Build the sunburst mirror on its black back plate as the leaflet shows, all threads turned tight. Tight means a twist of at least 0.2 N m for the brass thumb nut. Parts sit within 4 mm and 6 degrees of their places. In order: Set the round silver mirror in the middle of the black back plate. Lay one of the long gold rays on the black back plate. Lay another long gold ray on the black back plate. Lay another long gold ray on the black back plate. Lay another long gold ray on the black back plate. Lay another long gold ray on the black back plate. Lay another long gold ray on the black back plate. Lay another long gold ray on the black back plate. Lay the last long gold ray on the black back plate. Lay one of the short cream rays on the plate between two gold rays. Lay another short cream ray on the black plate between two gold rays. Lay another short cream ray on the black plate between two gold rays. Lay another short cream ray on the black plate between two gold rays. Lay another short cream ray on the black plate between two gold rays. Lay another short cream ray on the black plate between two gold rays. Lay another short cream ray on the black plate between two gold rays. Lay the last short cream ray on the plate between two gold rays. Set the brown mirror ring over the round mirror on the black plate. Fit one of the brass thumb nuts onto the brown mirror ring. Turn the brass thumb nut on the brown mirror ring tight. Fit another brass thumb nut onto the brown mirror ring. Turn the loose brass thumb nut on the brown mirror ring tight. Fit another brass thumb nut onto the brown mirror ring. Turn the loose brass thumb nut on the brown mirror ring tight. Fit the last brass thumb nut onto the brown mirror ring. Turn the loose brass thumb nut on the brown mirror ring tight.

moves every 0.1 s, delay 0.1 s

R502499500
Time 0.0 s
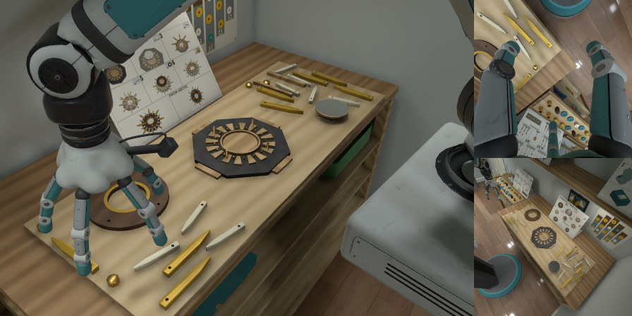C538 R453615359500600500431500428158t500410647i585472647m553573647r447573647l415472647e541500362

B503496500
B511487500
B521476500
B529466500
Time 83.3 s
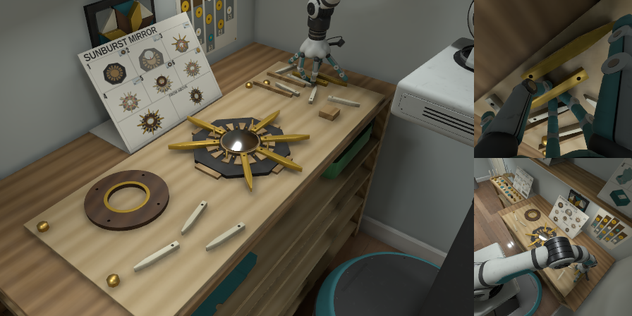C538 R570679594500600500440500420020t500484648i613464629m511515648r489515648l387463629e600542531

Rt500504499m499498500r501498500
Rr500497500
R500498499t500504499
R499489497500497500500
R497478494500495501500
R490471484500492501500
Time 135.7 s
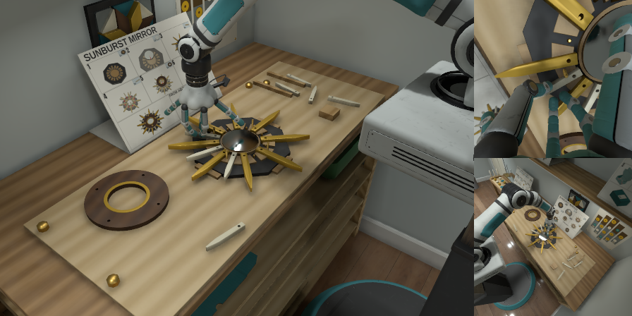C538 R475671500500600501477501403023t500484648i613463629m511517648r489517649l387463629e541538464

R510491450500486500500m499498499
R512496448500486499500m499498499
R512498448500486499500r500499500
R512499449499485500500
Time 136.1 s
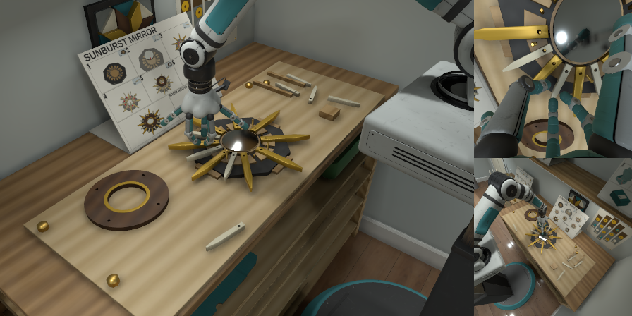C538 R479667480500600501496501400025t500480647i613463629m512517647r488517647l387463629e542527454

R512499448499485500500m500499500
R512499448499486500500
R511499448499486500500
R512499448500486500500
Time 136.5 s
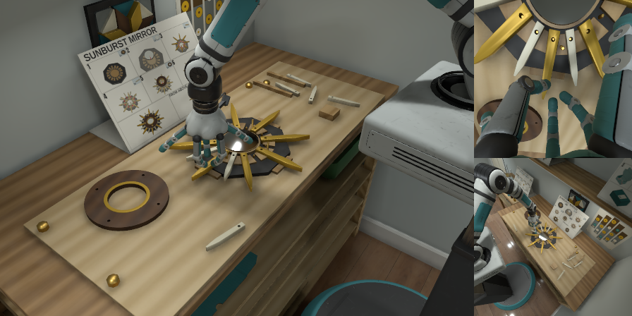C538 R484666457500600501519501402024t500480647i613463629m512516647r488516647l387463629e542521442

R512499448500485500500
R512499448499485500500
R511499449499486500500
R511500449499486500500
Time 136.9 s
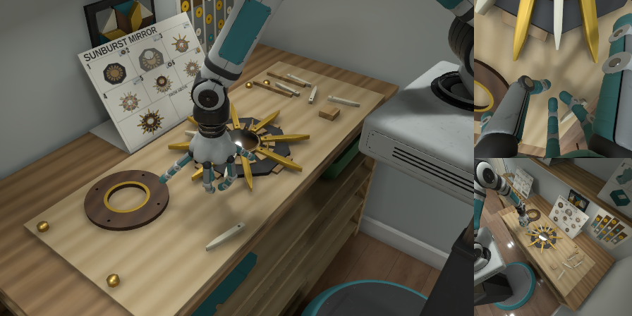C538 R489667434500600501540501409024t500480647i613463629m512516647r488516647l387463629e543517429

R511502450499486500500
R511505453499487500500
R509510464499489500500
R506513477499492500500
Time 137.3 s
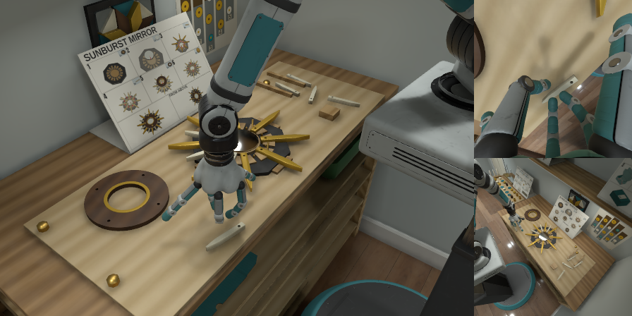C538 R493668412500600501559501419024t500480647i613463629m512516647r488516647l387463629e544517417

R503509489499496500500
hold
hold
hold
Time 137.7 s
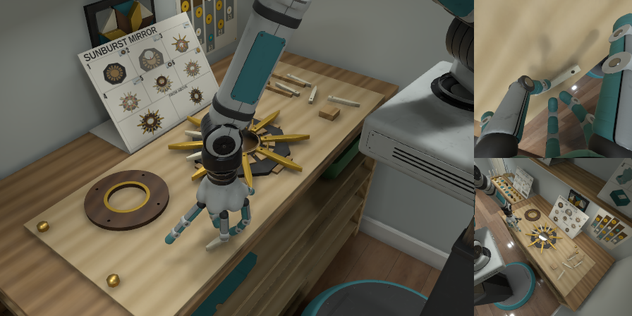C538 R494672405500600500565500424024t500480647i613463629m512516647r488516647l387463629e542519413

R501507501
R501515501
R501515501
R501511501
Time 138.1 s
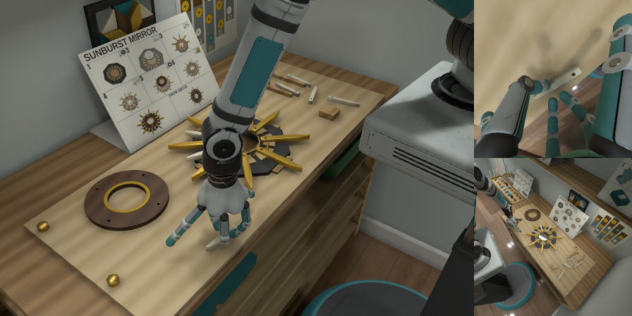C538 R494675405500600500565500424024t500480647i613463629m512516647r488516647l387463629e540522413

hold
R501501500501500501500
hold
R502499500500500500500
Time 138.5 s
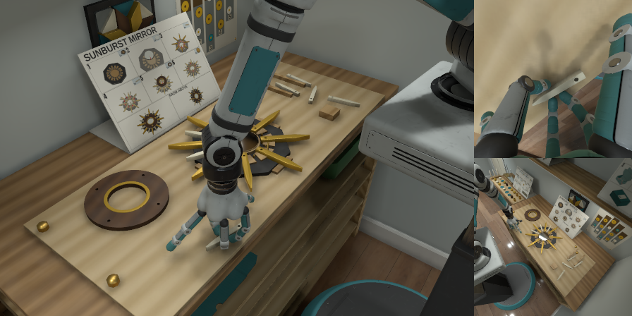C538 R494679406500600500565500424024t500480647i613463629m512516647r488516647l387463629e539524413

hold
R501499500
Rt500504500m499498500r501498500
hold
